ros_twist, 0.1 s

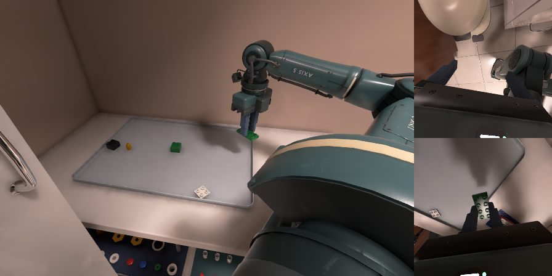R 302 -516 892, -1 0 -100, -20 -98 0, 24. L 133 283 528, 0 13 -99, 13 -98 -13, 110. Base. Head -50 36. Camera 86 -67 1208, 52 -62 -58, -77 -64 0

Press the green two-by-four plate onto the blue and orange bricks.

right_twist: {linear: {x: -0.231, y: -0.054, z: 0.000}, angular: {x: -0.05, y: 0.01, z: -1.06}}
right_gripper: {position: 0.014}
left_twist: {linear: {x: 0.000, y: 0.000, z: 0.000}, angular: {x: 0.00, y: 0.00, z: 0.00}}
left_gripper: {position: 0.110}
cmd_vel: {linear: {x: 0.000, y: 0.000}, angular: {z: 0.00}}
head: {pan: 0.00, tilt: 0.00}
